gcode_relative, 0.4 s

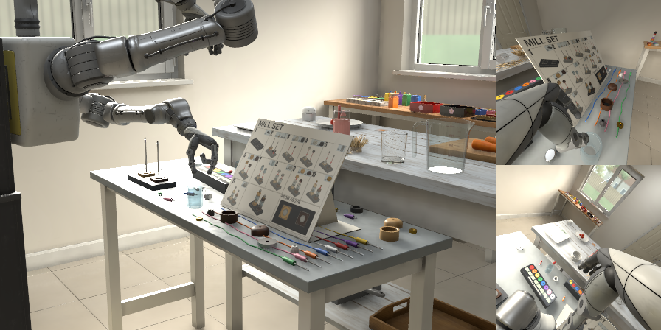R 543 -148 475, 0 0 -100, 100 0 0, 104, tips 9 -10 133, 25 112 135, 7 113 135, -11 113 131. L 473 -227 117, -42 -30 -85, -60 80 1, 18, tips 15 -27 134, 17 -75 136, 7 -47 80, -11 -44 72. Base. Camera -746 -1567 529, 71 67 -22, 68 -73 0

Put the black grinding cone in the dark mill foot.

T1 G91 G1 X0.0 Y-0.3 Z-0.1
T2 G91 G1 X-27.8 Y-56.2 Z-41.9 A1.3 B-1.8 C12.4 S18.0
